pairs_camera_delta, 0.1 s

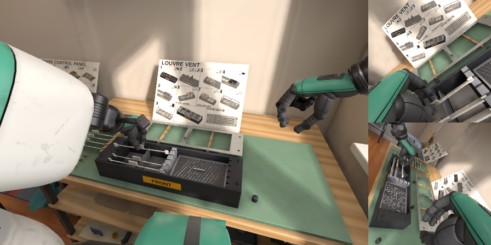R 244 4 440, -12 77 63, -74 -49 46, 15, tips 15 32 124, 23 61 125, 6 62 125, -10 41 66, -21 39 60. L -141 68 605, 4 78 62, -26 61 -75, 0, tips 15 -40 124, 23 -55 125, 6 -54 126, -10 -43 56, -22 -42 51. Base. Camera 499, -1 -85 -52

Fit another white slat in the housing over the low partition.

R: position x=+0 y=+0 z=+0 grip=+1 thumb thumb_x=+0 thumb_y=+0 thumb_z=+0 middle middle_x=+0 middle_y=+0 middle_z=+0 little little_x=-1 little_y=+0 little_z=-1 | L: position x=+1 y=+2 z=+2 rotation rx=-0.1 ry=+0.1 rz=+0.0 thumb thumb_x=+2 thumb_y=-16 thumb_z=-5 index index_x=-1 index_y=+6 index_z=-2 middle middle_x=-1 middle_y=+7 middle_z=-3 ring ring_x=+0 ring_y=+1 ring_z=+0 little little_x=+1 little_y=+0 little_z=+1
